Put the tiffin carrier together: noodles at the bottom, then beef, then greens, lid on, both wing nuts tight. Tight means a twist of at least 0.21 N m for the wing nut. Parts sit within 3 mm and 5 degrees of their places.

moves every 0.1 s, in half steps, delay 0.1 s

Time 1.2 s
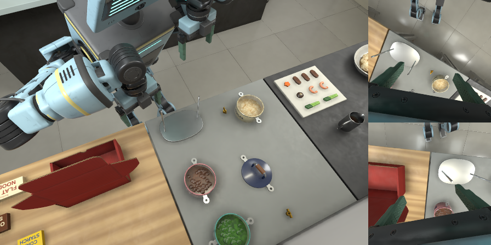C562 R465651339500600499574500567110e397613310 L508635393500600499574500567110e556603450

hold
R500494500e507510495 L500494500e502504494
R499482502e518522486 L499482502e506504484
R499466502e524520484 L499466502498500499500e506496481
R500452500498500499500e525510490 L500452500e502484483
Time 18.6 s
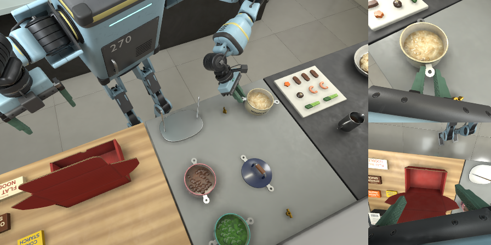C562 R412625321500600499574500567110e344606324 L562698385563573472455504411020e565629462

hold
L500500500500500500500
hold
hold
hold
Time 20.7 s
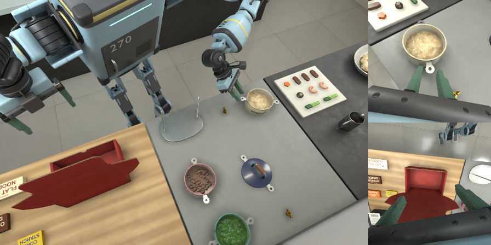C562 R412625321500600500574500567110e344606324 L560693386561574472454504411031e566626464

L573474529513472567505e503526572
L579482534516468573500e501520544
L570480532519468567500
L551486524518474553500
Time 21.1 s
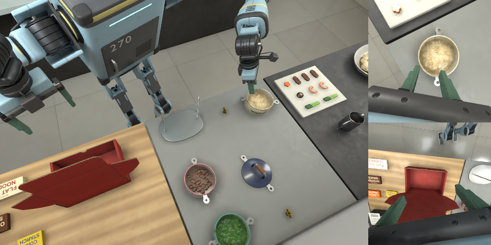C562 R412625321500600499574500567110e344606324 L573686392528595489472497404043e567627475

L531502514512484535500
L516514509508492518500
L507510504503498505503
hold
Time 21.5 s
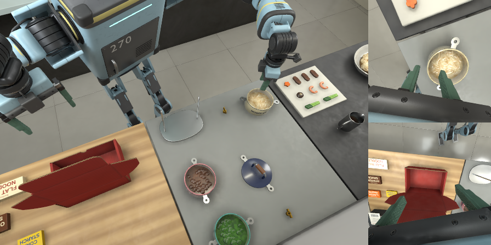C562 R412625321500600499574500567110e344606324 L581686396500600500486500401043e567627472

hold
hold
hold
L497520503500498500483
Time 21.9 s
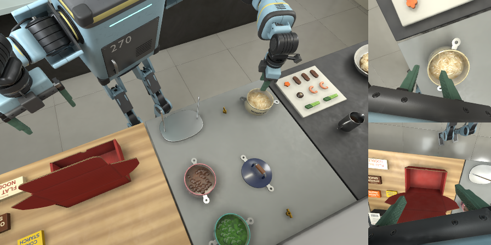C562 R412625321500600499574500567110e344606324 L582686396500600500486500401046e567628472

L493538505500496500480
L493546505
L497544503
L499538502
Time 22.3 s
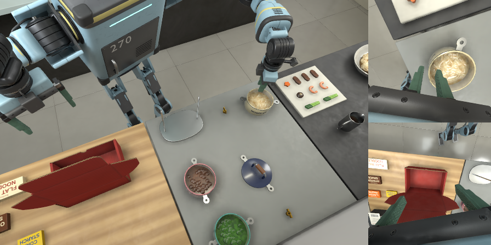C562 R412625321500600499574500567110e344606324 L581693397500600500487500401026e567630473

L500530500500500500474
L500518500
hold
hold
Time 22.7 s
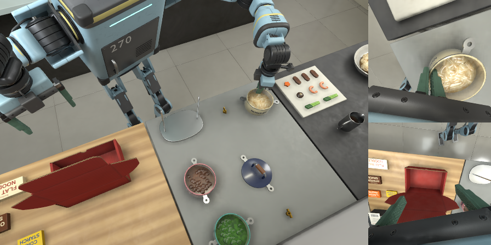C562 R412625321500600499574500567110e344606324 L581699397500600500488500401005e566633472

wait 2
L500500500
L500482500
L500464500
L500454497
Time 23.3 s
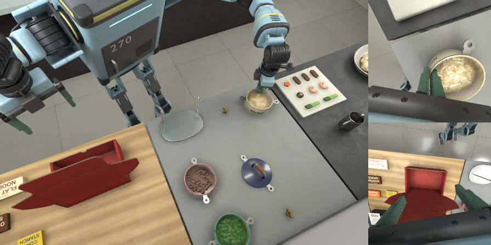C562 R412625321500600500574500567110e344606324 L581698397500600501487501401005e566633472

L498460499
L500476500
hold
L500498500
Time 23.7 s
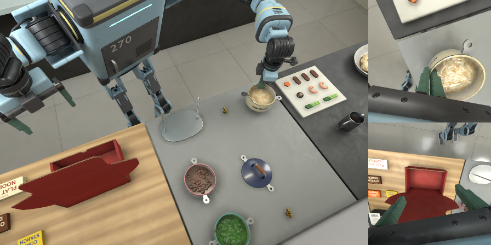C562 R412625321500600499574500567110e344606324 L581691397500600501487501401005e567630473

hold
L498492499
L491472498497498500500e502482501
L477450493497496500500
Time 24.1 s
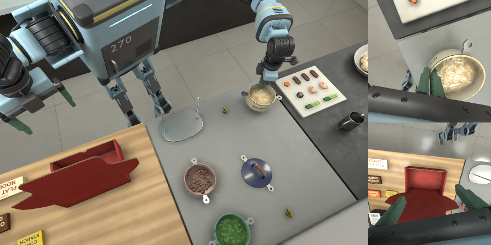C562 R412625321500600499574500567110e344606324 L580690397500600501488501401005e567630473

L447436485498490499500
L415434476500484500500
L402430470500484500500
L400430468499484502500
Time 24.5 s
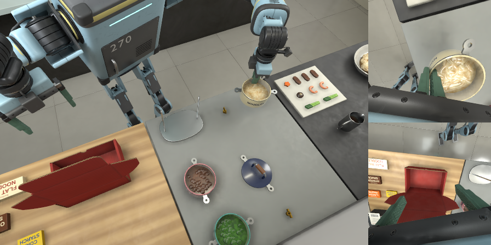C562 R412625321500600499574500567110e344606324 L567676393500600500497500400005e567625471

L402432470499482502500e496470459
L400432471499482502500e494466452
L400432471498482499500e489466445
L400434471497482500500e485466439
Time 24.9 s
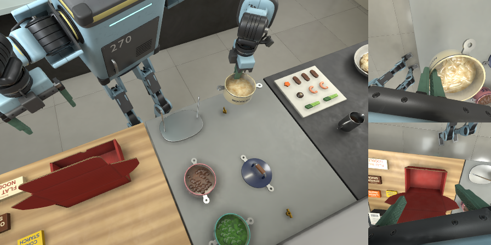C562 R412625321500600500574500567110e344606324 L545661386500600500510500400005e566619462

L400436468499482502500e480464435
L394450469499482502500e474468427
L390464465497482500500e466474420
L386480464500482500500e461478418
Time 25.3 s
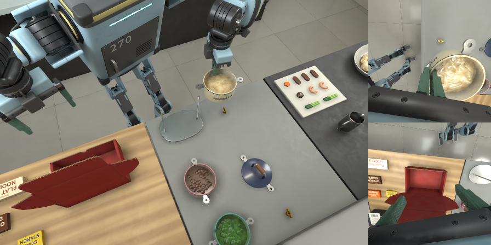C562 R412625321500600499574500567110e344606324 L522649380501600499523499403005e562611448

L386492466500482500500e455482418
L390498468497484500500e451486422
L407506472497486500500e456492438
L429514478499488502500e463500451
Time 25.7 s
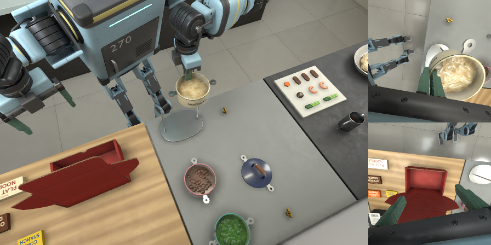C562 R412625320500600500574500567110e344606324 L498648373501600500535499406005e552608430

L457532486e478512470
L477548493499498502500
L491548498
L498538499
